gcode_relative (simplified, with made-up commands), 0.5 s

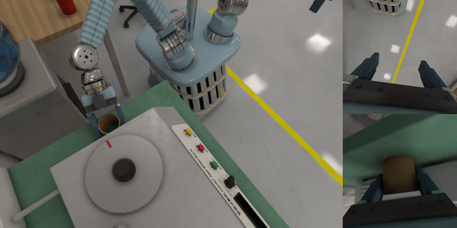R 273 -649 772, 70 -24 -67, 33 94 0, 71. L 424 202 892, 0 0 -100, 0 100 0, 94. Camera 593 -679 1390, -34 30 -89, 66 75 0

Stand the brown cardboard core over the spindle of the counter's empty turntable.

T1 G91 G1 X-0.6 Y0.1 Z46.1 A0.0 B0.0 C0.1 S66.2
T2 G91 G1 X0.0 Y-0.1 Z0.0
